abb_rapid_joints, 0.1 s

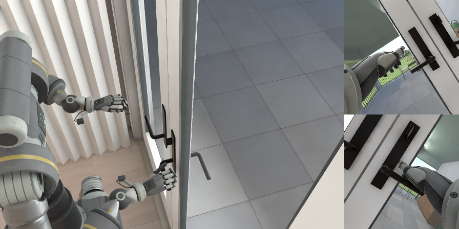R joints 0 34 -40 116 -51 -36 87, 481 -98 917, 66 23 -71, 73 1 68, 0, tips 53 80 67, 19 66 88, 4 68 92, -11 63 87, -27 57 77. L joints -33 61 -17 136 -64 -36 113, 377 217 975, 66 -25 -71, -73 2 -68, 0, tips 54 -80 67, 20 -68 88, 4 -70 93, -11 -66 89, -27 -57 77. Torso joints 311. Camera 326 -725 2103, 17 60 -78, 96 -28 -1
T_ROB_R: MoveAbsJ [0.4,34.4,-40.2,115.8,-51.0,-36.2,87.0], vmax, fine, tool0;
T_ROB_R: g_MoveTo 0.0;
T_ROB_R: Set_thumb [53.3,80.1,66.8];
T_ROB_R: Set_index [19.4,66.1,87.9];
T_ROB_R: Set_middle [4.2,68.5,92.4];
T_ROB_R: Set_ring [-11.1,62.9,87.4];
T_ROB_R: Set_little [-26.5,56.9,76.9];
T_ROB_L: MoveAbsJ [-33.0,61.1,-17.2,135.8,-64.2,-36.2,112.8], vmax, fine, tool0;
T_ROB_L: g_MoveTo 0.0;
T_ROB_L: Set_thumb [53.9,-80.3,67.0];
T_ROB_L: Set_index [19.6,-67.8,88.2];
T_ROB_L: Set_middle [4.2,-70.4,93.4];
T_ROB_L: Set_ring [-11.1,-65.8,88.9];
T_ROB_L: Set_little [-26.6,-57.4,76.6];
Set_torso [311.1];

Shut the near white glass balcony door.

T_ROB_R: MoveAbsJ [0.3,36.8,-40.7,121.9,-46.8,-40.2,83.2], vmax, fine, tool0;
T_ROB_R: Set_thumb [53.6,79.9,66.8];
T_ROB_R: Set_index [19.1,68.6,88.4];
T_ROB_R: Set_middle [4.2,70.2,93.6];
T_ROB_R: Set_ring [-10.6,64.9,88.2];
T_ROB_R: Set_little [-26.9,57.5,77.4];
T_ROB_L: MoveAbsJ [-33.0,61.1,-17.1,135.7,-64.3,-36.2,112.9], vmax, fine, tool0;
T_ROB_L: Set_thumb [53.4,-80.9,66.8];
T_ROB_L: Set_index [19.8,-67.5,88.4];
T_ROB_L: Set_middle [4.2,-71.1,93.6];
T_ROB_L: Set_ring [-10.8,-66.4,88.5];
T_ROB_L: Set_little [-26.9,-57.1,76.9];
